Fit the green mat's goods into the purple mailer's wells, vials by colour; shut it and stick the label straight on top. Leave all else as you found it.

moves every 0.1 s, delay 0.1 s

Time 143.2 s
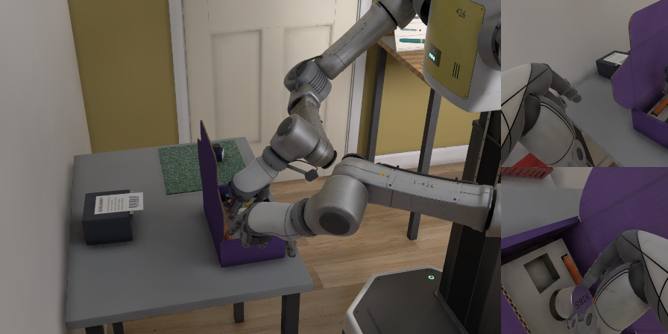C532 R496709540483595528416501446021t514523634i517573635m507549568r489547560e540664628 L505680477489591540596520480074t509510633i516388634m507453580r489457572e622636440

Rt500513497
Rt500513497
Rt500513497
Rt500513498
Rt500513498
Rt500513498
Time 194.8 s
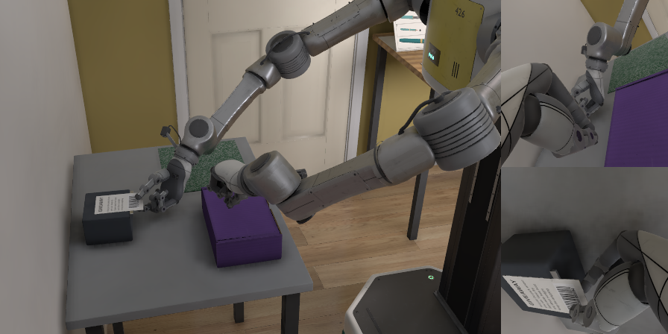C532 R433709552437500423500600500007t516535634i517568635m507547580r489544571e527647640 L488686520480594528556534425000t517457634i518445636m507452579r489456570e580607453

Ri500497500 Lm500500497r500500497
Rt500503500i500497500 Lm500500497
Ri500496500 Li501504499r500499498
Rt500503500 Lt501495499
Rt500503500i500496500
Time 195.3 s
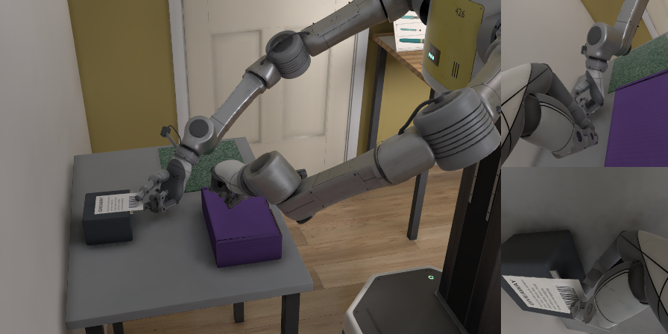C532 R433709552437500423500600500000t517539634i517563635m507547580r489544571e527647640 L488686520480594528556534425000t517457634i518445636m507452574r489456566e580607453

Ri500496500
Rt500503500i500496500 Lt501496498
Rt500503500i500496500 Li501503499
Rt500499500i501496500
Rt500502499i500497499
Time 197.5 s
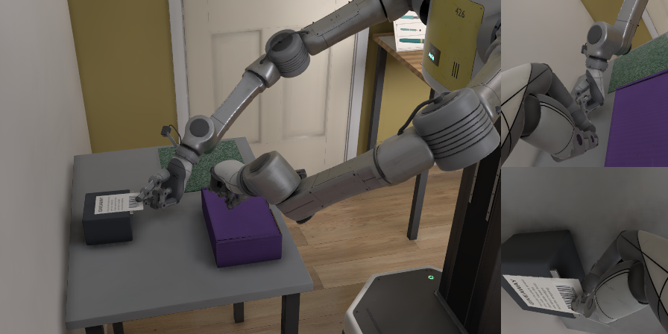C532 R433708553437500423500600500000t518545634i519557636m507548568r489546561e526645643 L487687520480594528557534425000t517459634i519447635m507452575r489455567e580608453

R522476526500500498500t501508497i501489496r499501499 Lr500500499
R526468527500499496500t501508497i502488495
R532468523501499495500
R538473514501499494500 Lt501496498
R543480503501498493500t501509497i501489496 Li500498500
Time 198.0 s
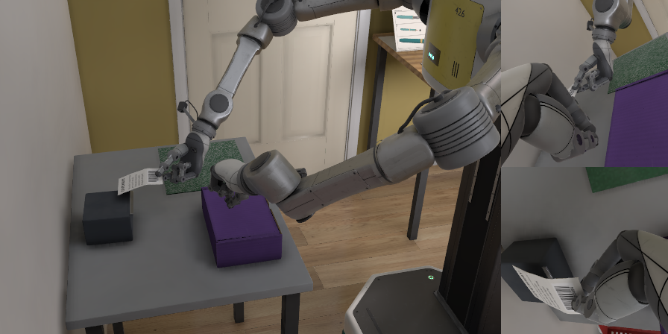C532 R446696565437504423506600501000t518544634i519556635m507548568r488547560e520625660 L487686520480594528556534425000t517459634i519447635m507452574r489455566e580607453

R547487493501498493500 Li500498500
R548492486501498493500e495469488 Li500498500
R548495482502498493500e495476482 Li500498500
R548496480502498493500e496478479 Li500498500
R547497481501498493500e497480477 Li500498500e496500503
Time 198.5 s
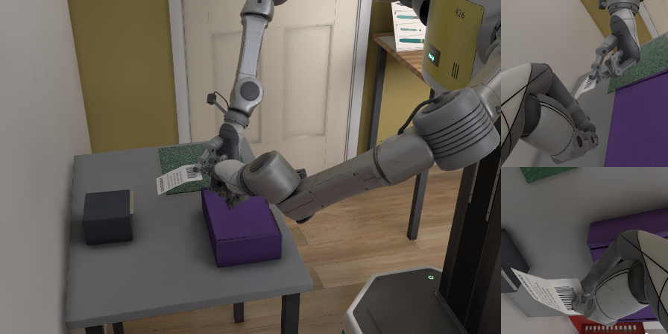C532 R474692558440515421520598504000t518544634i519556635m507548568r488547560e517601657 L487686520480594528556534425000t517459633i519447635m507452574r489455566e580608453

R547497481501498494500e498484475 Li500498500
R547499481501498494500e499487474 Lt501496499i500498500
R546497482501499493500e500488473 Li500498500
R540497484501499494500e500489477 Li500498500
R531497488501499496500e500493482
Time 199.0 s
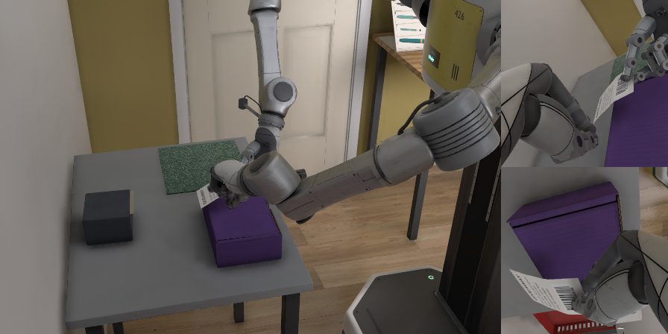C532 R496691549444523420530595506000t518544634i519556635m507548568r488547560e516593646 L487686520480594528556534425000t517460633i520447635m507452574r489455566e580608453

R520499493501499497500
R509499498
R502499500
hold
Lt501497499
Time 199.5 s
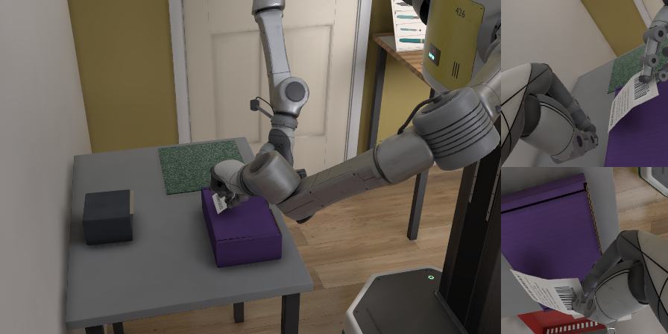C532 R502691546446526420533594507000t518544634i519556635m507548568r488547560e516590641 L487686520480594528556534425000t517460633i520447635m507452574r489455566e579607453

Li500497500
Li500497500
Li500497500
R500500501 Li500498500
hold
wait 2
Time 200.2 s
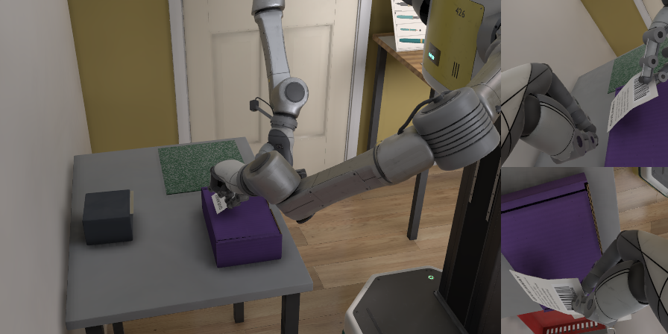C532 R502691546446526420533594507000t518544634i519556635m507548568r488547560e516591641 L487686520480594528556534425000t517460633i520447635m507452574r489455566e579607453

R502504501499501501500 L500502509
R503509502499502502500 L498506517
R503513502 L497509521
R502514502500501500500 L497509522
R503514502501501495500 L497510522
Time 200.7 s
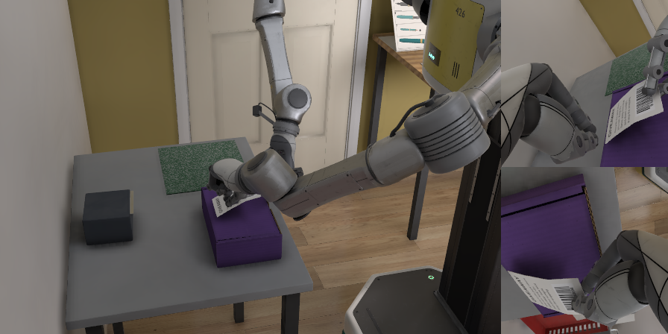C532 R503696546444524421532595506000t518544634i519556635m507548568r488547560e516595640 L486689526480594528556534425000t517460633i520447635m507452574r489455566e577610455

R504512501502500491500 L497509523
R504510501503500488500 L497509522
R504508501503500488500 L497511521
R502504501501500492500 L498513518
L498514514500501501500
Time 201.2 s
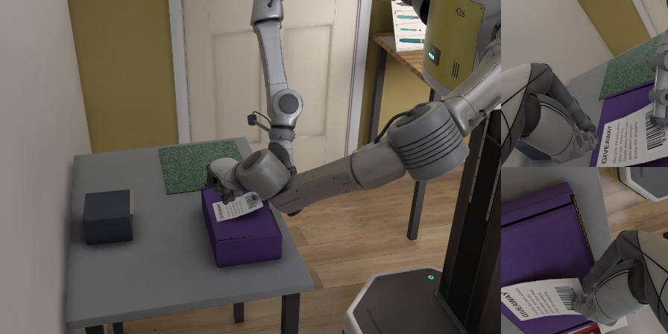C532 R505702546449536422548587510000t518544634i519556635m507548568r488547560e516597639 L484696537480594528556534425000t517460633i520447635m507452574r489455566e572617461

L499515510
R501499501 L500517507
L501515503
L501512502
L501507501
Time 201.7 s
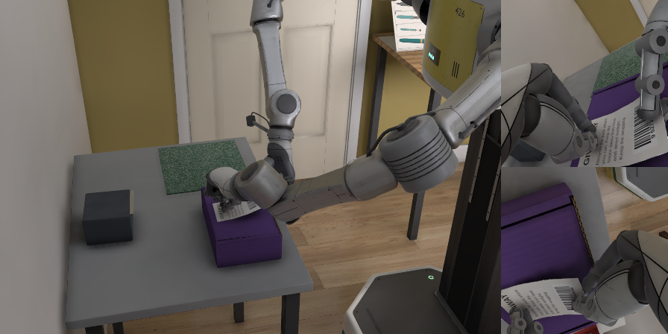C532 R504703546449537422549587509000t518544634i519556635m507548568r488547560e516598640 L483704541480594528555535424000t517459633i520447635m507452574r489455566e570626465

Lt501496498i500499499
Lt502492497i501504497m500500499r500500499
Lt502491497i501505497m500500497r500499497
Rt502507498i501492497 Lm500500497
Rt500502499i500497499 Lt501494498m500500497r500499497
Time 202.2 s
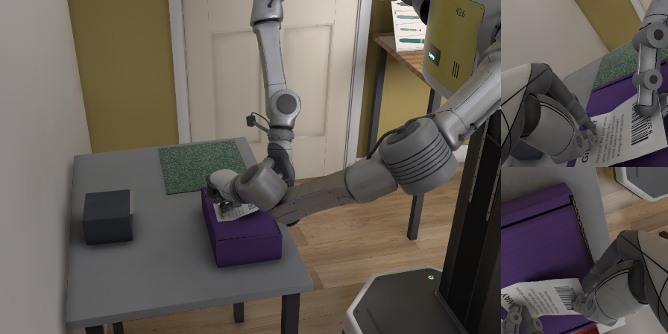C532 R505703546449537422549587509000t518544634i519556635m507548568r488547560e516598640 L483705541480594528555535424000t518456632i520444635m507452572r489455564e570627465

R500498502t500499500i500501500 Lt500498499i500503499m500500497r500499497
Lt499502500i499499500m500499498r500499499
R500498502t500499500i500501500 Lt498512502i498494502m500501511r500503510
Rt500499500i500501500 Lt498510502
R501498502t500497500i500503500 Li499498501m500500509
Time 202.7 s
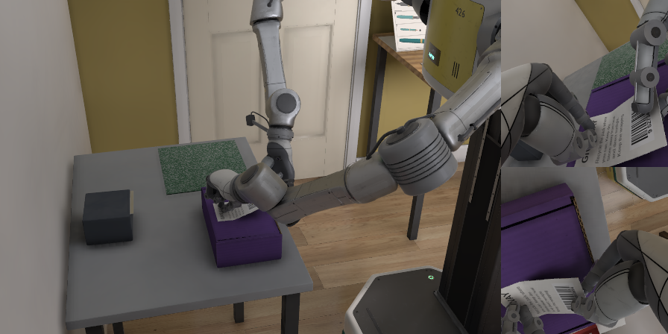C532 R504702547449537422549587509000t517542634i519558636m507548568r488547560e516597640 L483705541479594528555535424000t517458631i519439637m507454578r489457569e570627465

R502498502t499493500i499508499m500499503r500499503 Li500502499
R503498501t499493500i498510499m500499505r501497506 Lt499507502i500503499
R506498501i497510499m500497506r501497508 Lt499506502i500503499
R509498502i498507499m500500507r501498507 Lt499507502i500502499
R512497503i498504500r500500505 Lt500502501i501506498m500500498r500499498
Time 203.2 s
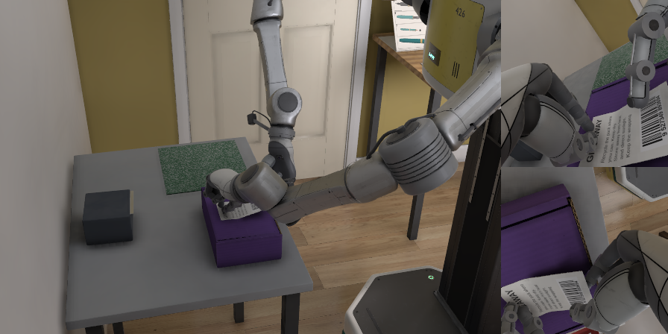C532 R506702547449537422549587509006t516535634i517569635m507546573r489544567e516597640 L483705541480594528555535424000t517459632i518442636m507453581r489457571e570627465

R514496505m500501504r500500503 L501501500t500498499i501510496m500500496r500500497
R517494508t500499501i499500501 L501496500t500497499r500500497
R516491513i499498500m499500502 L503489500i501507497m500500497r500500497
R513487524i500497500m499500502 L510487502t500501500i501502499m500500497r500500497
R508486534i500496500 L517490504t499504502i500498501m500500497r500500497
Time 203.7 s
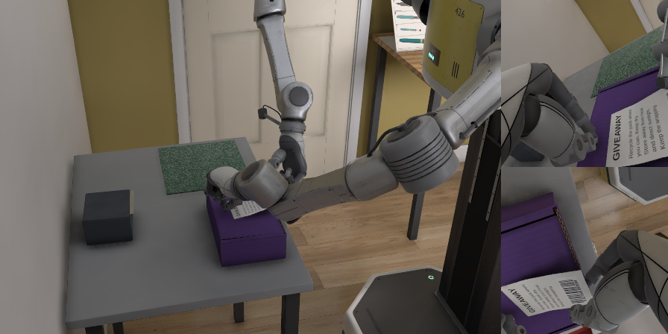C532 R512699551449537422549587509009t516534635i516571635m507547579r489543571e516594642 L484702541480594528556535424000t517460632i519447634m507453576r489457567e571625464

R501487543 L521497506m500500497r500499497
R493489548i500497500m500501501 L520504505t500501501i500501500r500499499
R485491548i500497500 L513510503t501494498i501507497m500500498r500499499
R480493543 L506512502t502492498i501508497m500499497r500499498
R482494532 L503509501
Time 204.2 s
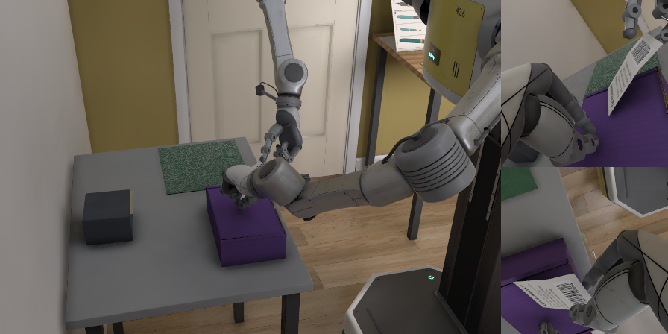C532 R508693577449537422549587509007t516534635i517566635m507547580r489543571e520588669 L492705543480594528556535424000t517461633i519449633m507452571r489455563e576628460

R487496521 L501502500t500502501i499498501m500500497r500499497
R493498510i499500500 L502496500m500501500r500499500
R498500503501500500500 L504491501t500499500i500504499m500500502r500500502
L510489502i501504499m500499500r500499500
R501499499500500500500i499500500 L517490503t501494498i501506498m500499500r500500499
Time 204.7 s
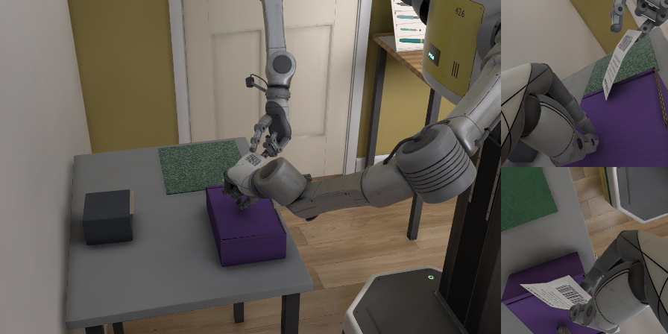C532 R504692582449538422549587510006t516534635i517566636m507547580r489543571e522587675 L494702543480594528556534424000t517461633i519448634m507452571r489454563e577627459

R501498500i499501500 L521497504t499502501i499496502m500501510r500502509
L521504504t500499501i499496501
L514510504t500498501i499498501
L506511502500500500500t501496500r500500502
L502508500t501495500
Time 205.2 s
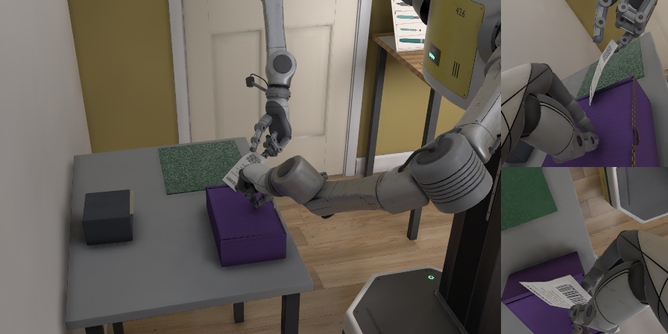C532 R504692582449537422549587510007t516534635i516567636m507547581r489543571e522587675 L502704545479594528556535424000t517460634i518444636m507453580r489456572e582630456

Ri499500499 Li500501500
Lt500497501
L501503502t499500500i501504499
Ri499501500 L501503502t500495498i501508497m500500498r500500499
Lt501491496i502513495m500500496r500500497
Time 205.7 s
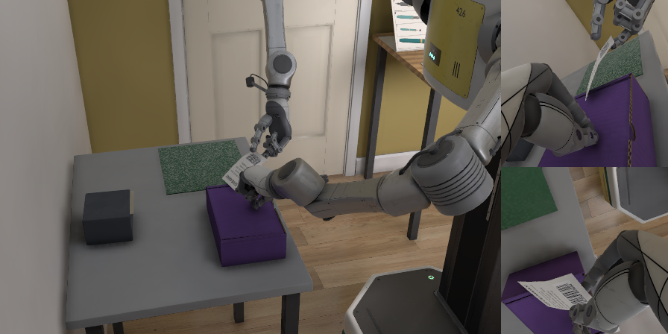C532 R504692582449537422549587510007t516534635i517567635m507547581r489543571e522587675 L502705545479594528556534424000t517456634i518443636m507453580r489456572e582631456

Lt501489496i502513495r500500497
Lt501489497m500500497r500500497
Lt501495498i501507498m500500497r500500497
Ri499501501 Lt500498499i501504499m500500497r500500497
Lt500499499m500500497r500500497
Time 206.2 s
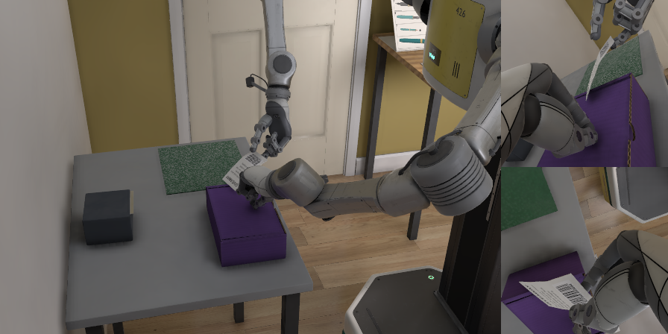C532 R504692582449537422549587510007t516534635i517567635m507547581r489543571e522587675 L502705545479594528556534424000t518456634i518444636m507453575r489456567e582631456

Lt501494498i502508497r500499498
Lt502491497i502511496m500499497r500499498
Lm500500497r500499498
Rt500499500i499501500 L501499501t501493497i501509497
Rt499496499i499505499 L502489501t500501498i500500499m500501502r500501501
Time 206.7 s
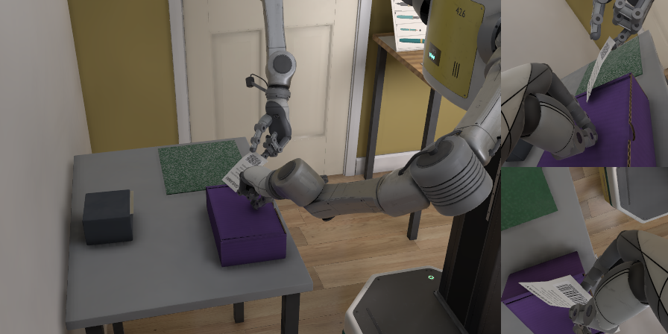C532 R504692582449537422549587510007t516534635i516568636m507547581r489543571e522587675 L502705545479594528556534424000t518456633i519445636m507452570r489455563e582631456

Rt499492499i499509499 L504477498t498513500i498486501m500500507r500501506
Rt498490500i499513499 L508467490t497518500i497478501m500501508r500502507
R502499500i500512499 L513463481i498482500m500500507r500501506
Ri500508499 L516465474t499508501m500500502r500500503
Ri500504500 L518469470t500502501m500499502
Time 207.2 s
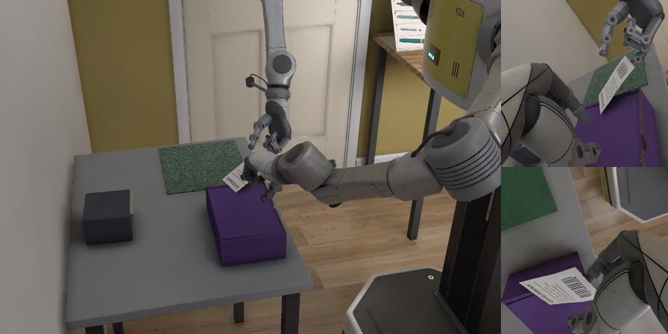C532 R504692582449537422549587510025t514524634i516582635m507547581r489543571e522587675 L506691539479594528556535424018t515474633i517425636m507453579r489457570e585620451

Ri500501501 L518472470
Ri500499501 L516474473t500499500
Ri500497501 L513480479t500499500
Ri500496500 L509487486t500499500
Ri500496500 L505493494t500499500
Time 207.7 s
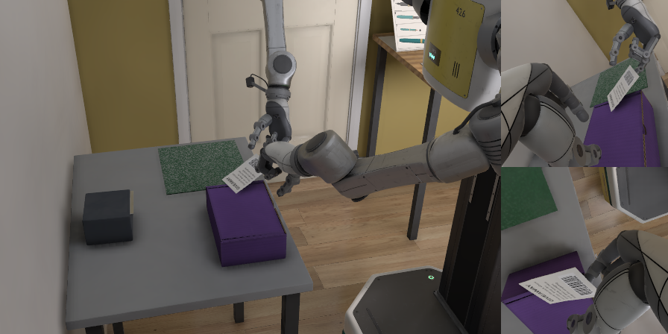C532 R504692582449537422549587510026t514523635i516583636m507547580r489543571e522587675 L514678525479594528556535425019t515474634i517424636m507453580r489457571e597604442

Ri500496500
Ri500496500 Lt500499500
hold
hold
hold
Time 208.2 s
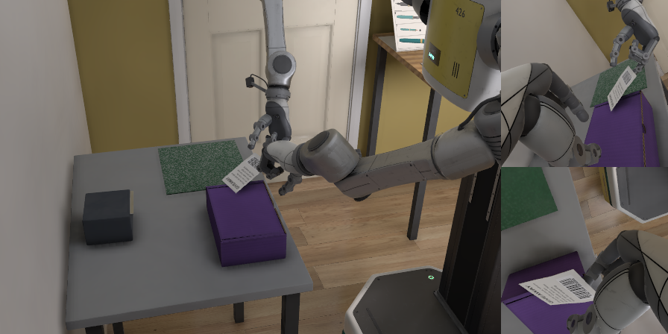C532 R504692582449537422549587510024t514523635i516578636m507547580r489543571e522587675 L514678524479594528556535424018t515473634i517424636m507453580r489457571e598602442

Rt501503500 L496501500t500499500
Rt501506500 L491503499t501496500i500503500
L488504499
Rt501506500 L488504499t501496500
Rt501505500 L488503499t501497500i500503500
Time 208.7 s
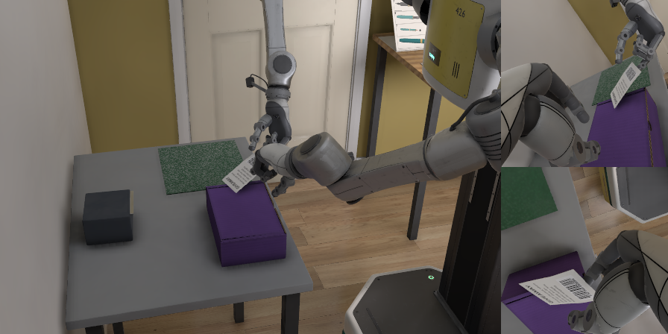C532 R504692582449537422549587510018t515529635i516578635m507547580r489543571e522587675 L509679524480594528556534424013t515469634i517426636m507453580r489457571e595603443

Rt501505500 L488503499
Rt501504500 L488504499t501497500i500503500
Rt501504500 L488504499i500503500
Rt501504500 L488504499t501497500
Rt501504500 L488504498t500497500i500503500
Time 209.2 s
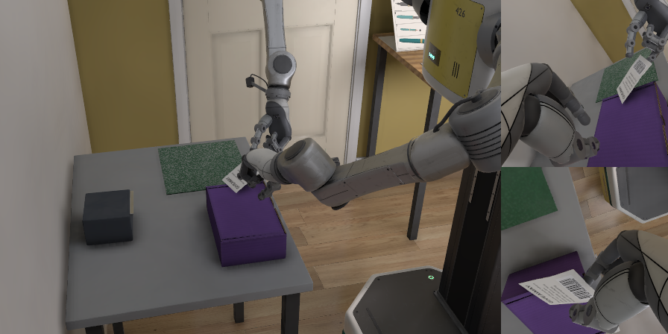C532 R504692582449537422549587510011t516536634i516578635m507547580r489543571e522587675 L502682523480594528556535424007t516465634i517431636m507453580r489457571e590604446

Rt501504500 L488504499t500497500i500503500
Rt501504500 L488503499t500497500i500503500
Rt501504500 L488503499t500497500i500503500
Rt501504500 L488504498t500497500i500503500e489509507
Rt501504500 L488504499t500497500i500503500
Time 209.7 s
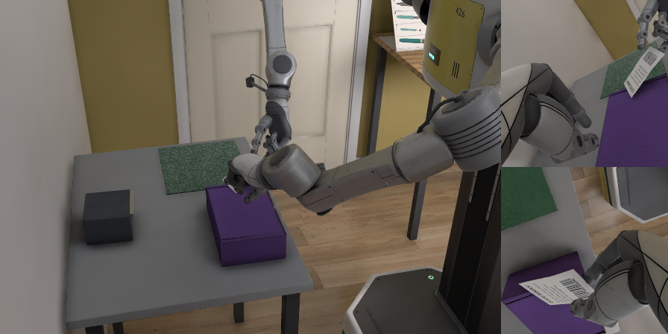C532 R504692582449537422549587510004t517542634i516578635m507547580r489543571e522587675 L495684522480594528556535424000t517460634i517435636m507453580r489457571e585606449

Rt501504500 L488504499t500497500i500503500
Rt500501499i500497499 L490502499500499500500t501497500i501504500
Rt500504498i501493499m500500498r500500499 L493502499t501497500i501504500
Rt500507496i501489498m500500496r500500497 L496501500t501497500i501505500
Rt500507497r500500497 Lt500499500i500504500
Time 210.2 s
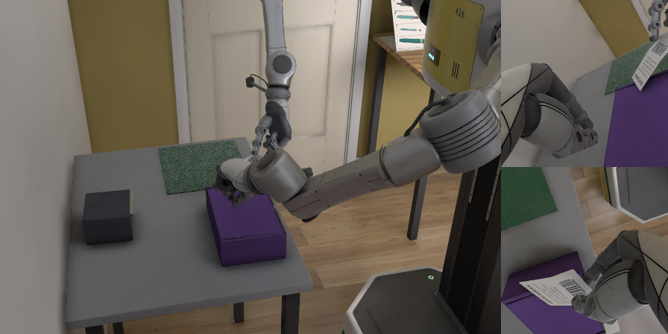C532 R504692582449537422549587510000t518548632i517572634m507547578r489543570e522587675 L490686521480594528556534425000t518456634i518440636m507453580r489457571e581608452

Rt500506498i501494499m500500497r500500497 Lt501497499i501505498m500500499r500500499
Rt499503499m500500497r500500497 Lt502491497i502510496m500500496r500500497
R501499499t499502500i500498500m500500497r500500497 Lt501492498i501508497r500500497
R501496491501502501500t499502499i500497499m500500497r500500497 Lt501496499i500504499m500500497r500500497
R501492480501504501500t499503499m500500497r500501497 Lm500500497r500500497
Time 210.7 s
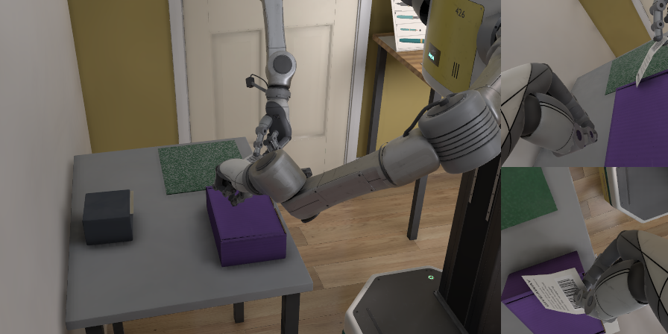C532 R504692582449537423549587510000t519552631i518567634m507547574r490543565e522587675 L490686521480594528556534425000t518455634i518443636m507453577r489457568e581608452

R502492472502505501500t499503499i500497499m500500497r500501497 Lt501497499i501504499m500500497r500499497
R502493470502505502500t499503499m500500497
R502495469502505502500t499503499m500501497r500501498
R502497470502506502500t499503499
R502499470502506502500t499503499r499501499
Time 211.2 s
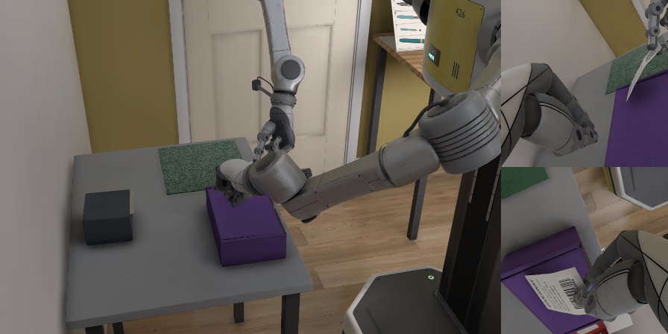C532 R504689566441538429547588508000t519553631i517567634m507548569r489545561e519581656 L490686521480594528556534425000t518455634i518442636m507453574r489456565e581608452

R502501470501506502500t499503499m500501499r499502499
R502502469501505502500t499503499 Li500503499
R502501470502505501500t499503499i500496499
R501501474502505501500t499503499 Lt500497499
R502501480501504501500t499503499
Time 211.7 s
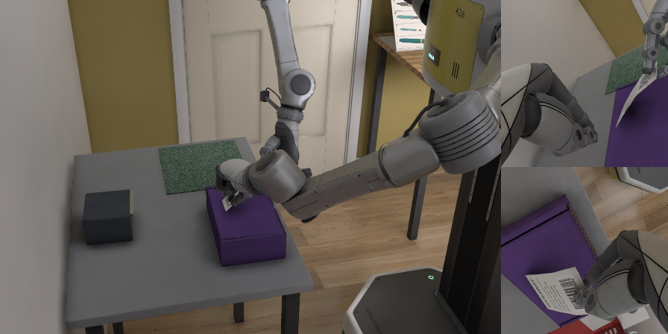C532 R504690550433539436546589506000t519553631i517567634m507549567r488547560e519578632 L490686521480594528556534425000t518455634i518442636m507453573r489456565e581608452

R502500489t499503499i501496499
R501499498500501501500t499503499
Rt499503499
R501499502500500500500t499503499
Rt499504499
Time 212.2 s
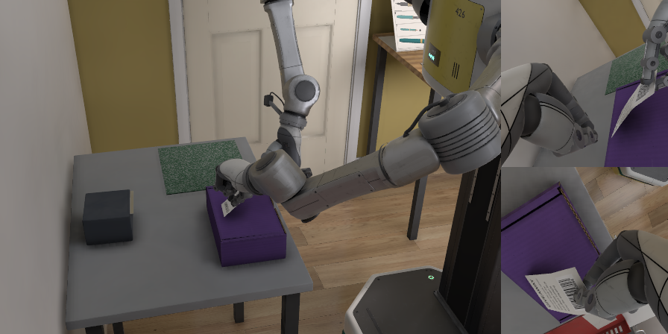C532 R504690546431538439545589506000t519553632i517567634m507549567r488547560e520578624 L490686521480594528556534425000t518455634i518442636m507453573r489456565e581608452

Rt499504499
R501499500502499503500t499504499
R502500501505499505500t499504499i501495499
R502500501506499506500t499504499i501494499
R502500500506499506500t499504498e507496479
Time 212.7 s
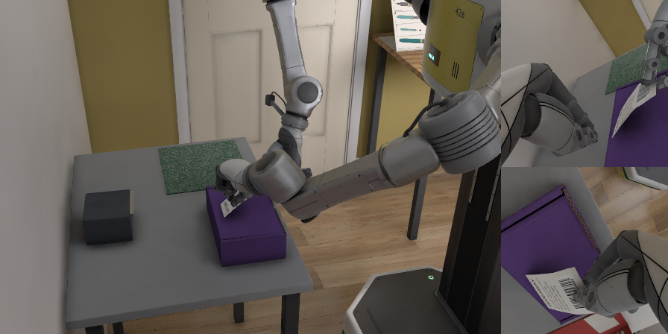C532 R505690546430538440539591511000t519554632i518567634m507549567r488547560e523575618 L490686521480594528556534425000t518455634i518442636m507453573r489456565e581608452

R502500500506499506500t499505498e506498482
R502501502506499507500t499505498i500493498 L501499503
R502501502506499507500t499505498e508499480 L500501509
R503501500506500506500t499505498e507501482 L498503515
R502505500505500504500t499506498e503507488 L497505519
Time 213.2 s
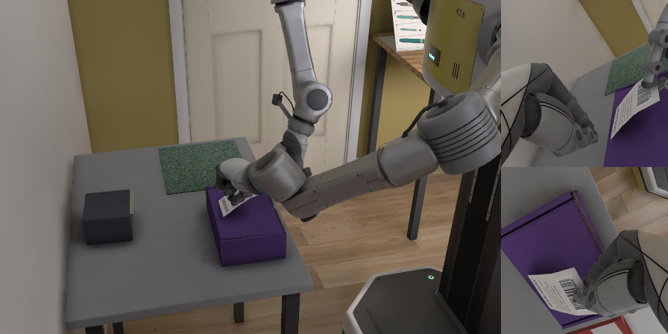C532 R505691546427536442529593521000t519554632i517566634m507549567r488547560e526574610 L490687523480594528556535425000t518455634i518442636m507453573r489456565e581609452

R502510501503500503500t499506498e499513493 L497505520
R502511502502500499500t499506498e496515500 L497505520
R502510502501500496500t499506497e495512505 L497505520t501498499
R501508501501500494500t499506497e495507508 L497505520500501500500
R501507501501500493500t499506498e496506507 L498505520
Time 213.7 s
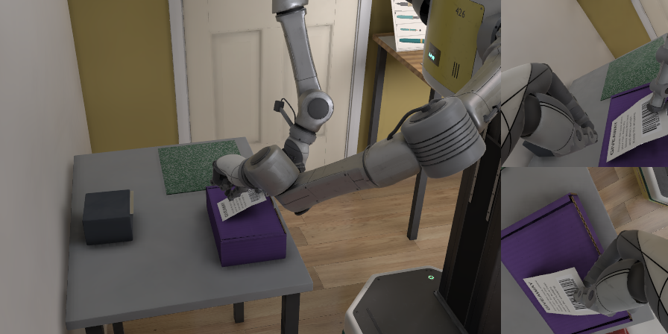C532 R506696546427539444530592526000t519554632i517566634m507549567r488547560e525578608 L488690533480594528556534425000t518455634i518442636m507453573r489456565e576613456

R502505501501500493500t498506498e497504506 L498506519
R502504501501500493500t498506498e498502504 L498508517
R502503501502500494500t498506497e498501504 L498511513
R501503502501500495500t498506497 L499513509
R501502501500500497500t498506497 L500513506
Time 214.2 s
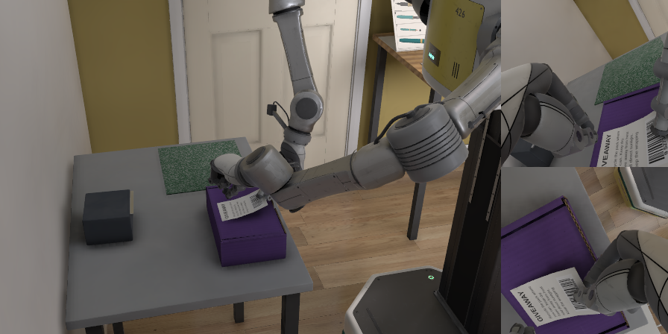C532 R506700546433550445541587529000t519554632i517567634m507549567r488547560e524580611 L486695541480594528556534424000t518456634i518442636m507453573r489456565e572618461

R501500501t498506498 L501511503
Rt498506498 L502506501
Rt498506497 L501501501
Rt498506497
Rt498506497 Lt501497499
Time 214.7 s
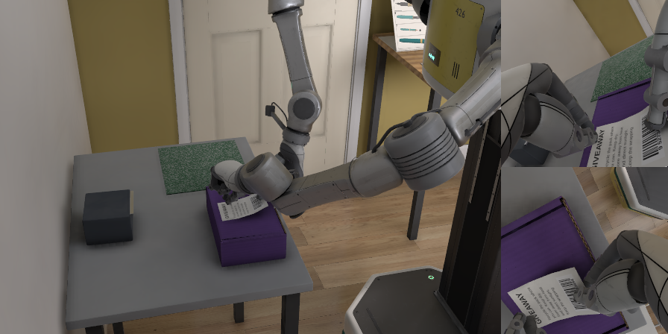C532 R506700546433551445542586528000t519554632i517566634m507549567r488547560e523580612 L486699542480594528556534424000t518456634i518442636m507453573r489456565e572622462

Rt498506498
Rt498506498
Rt498506497 L501503501
Rt498506497 L501509500
Rt498506497 L501512500
Rt497506498 L501512501
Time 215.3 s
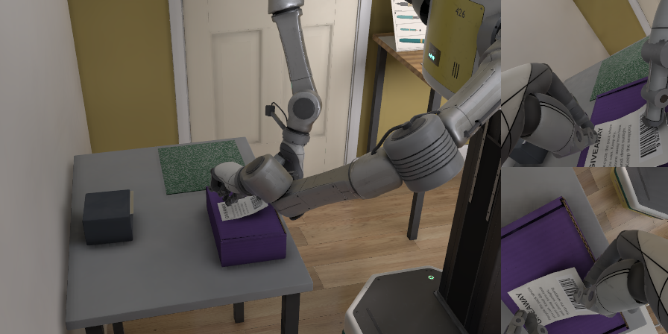C532 R506700546433551445542586528000t519554632i517566634m507549567r488547560e523580612 L486702542480594528556534424000t518455634i518442636m507453573r489456565e572625463

Rt497506498 L501510501
Rt497507497i501493498 L501507501
Rt497507497 L501505502
Rt497506497 L501505502t501496498i502508497
Rt497506497 Lt501493497i502512495m500500498r500499498
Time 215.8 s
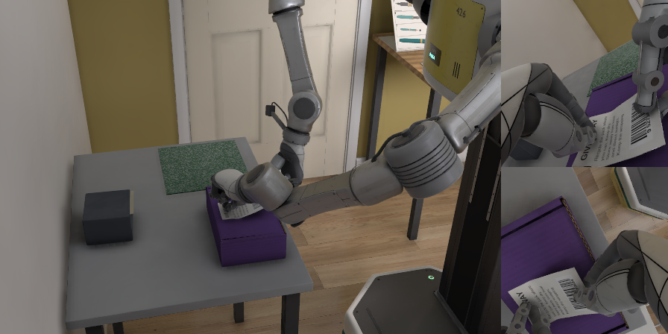C532 R506700546433551445542586528000t519554632i517566634m507549567r488547560e523580612 L486705541480594528556535424000t518453633i518441636m507453573r489456565e572627464

Rt497506497 Li502511496m500500497r500499497
Rt497507497 Lm500500497
Rt497507497 L500505503t501494498m500500497r500499498
Rt497507497 Lt501495498i501510496m500499498r500499498
Rt497507497 Lm500499498
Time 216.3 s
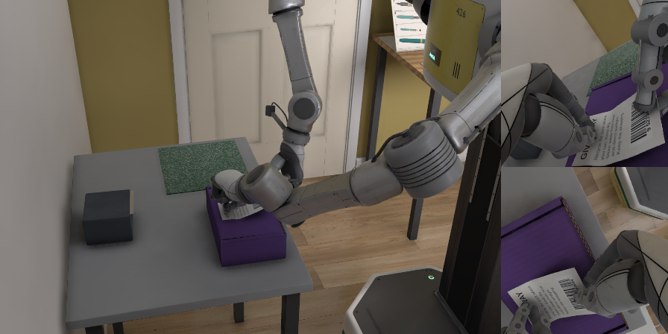C532 R506700546433551445542586528000t519554632i517566634m507549567r488547560e523580612 L486705541480594528556535424000t518452632i519441636m507452569r489454562e572627464

Rt497507497 Lt501496498i501509497
Rt497507497 Li501509497
Rt497507497 Lt501496498
Rt498503499i501497499 Lt501497498i501508497
R501498501t500501500i500499500e499502502
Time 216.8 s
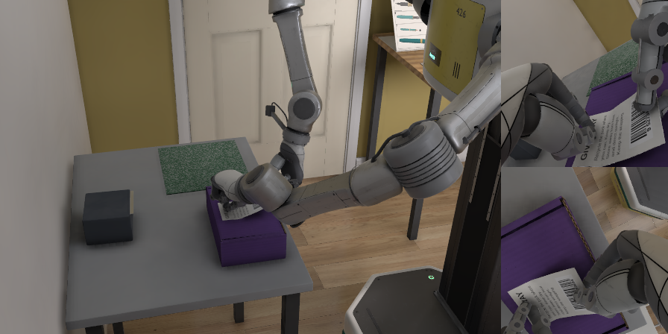C532 R506700546433551445542586528000t519554632i517566634m507549567r488547560e523580612 L486706541480594528556534424000t518452631i519441636m507451568r489454560e572627464

Rt500499500i500501500e498503504 L501505502
R501498502e497504506 Li501507497
R503498502t500499500i500501500e498503504 Lt501497498
R505498502t500498500i500501500e499502502 Lt501498499
R508498503t499494500i500505500m500500501e500500500 Li500507498
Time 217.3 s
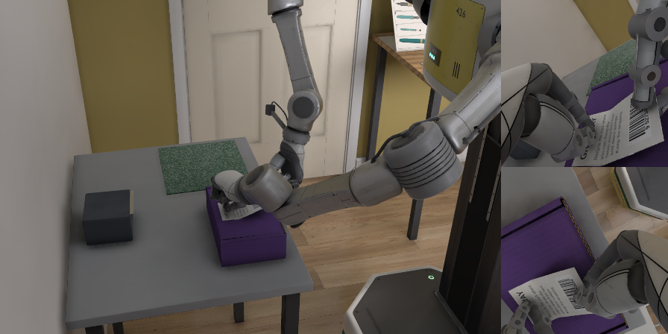C532 R507700546433551445542586528000t519553632i517568635m507549567r488547560e522582614 L486706541480594528556534424000t519452630i520441635m507452568r489454560e572628464

R511498503t498487501i499508500m500500502r500498505 Lt500499499i500506498
R513497503t497484502i499509500m500499506r501497507
R515497504t498486502i499508500m500500506r501497507 Lt500498500i501508497
R515496505t499491501m500500506r500499506 L500504501i501509497
R515495506m500500506 Lt501496501
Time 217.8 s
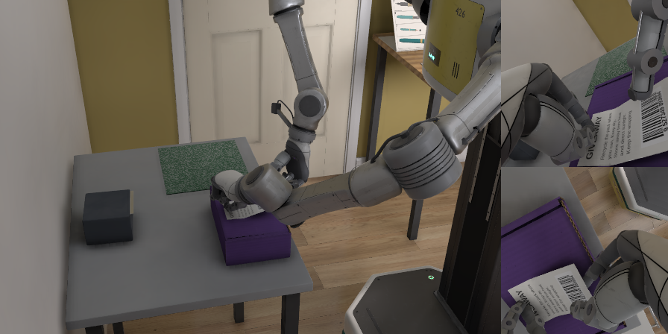C532 R511699547433550445542586528013t516535634i517579636m507548574r489544567e522581614 L486706542480594528555535424000t519452629i519441635m507452568r489454560e572628464

R512494505i499502499m500499505r500500503 L500505500i501510497
R508496504t500499500i498501499m500499504 Lt500497501i500512496
Ri499498500 Lt500497501
Ri500495501 Li501514495
Ri501494501 L500506501499499500500
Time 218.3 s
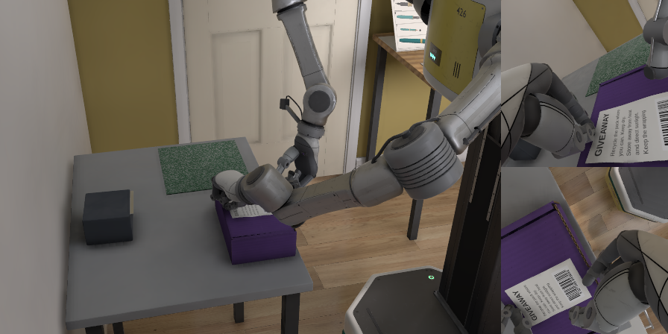C532 R515697548433550445542586528016t516532634i515581635m507547580r489544571e522580615 L486706542480594529555535424000t519449630i518439636m507452568r489454560e572628464

L500506501t500497500i502515495
Ri500496500
Ri500497500
Ri500497500 Lt500498499i502515495
R499501501i500497500 L500505501t500499498
Ri500497500 Li502514496
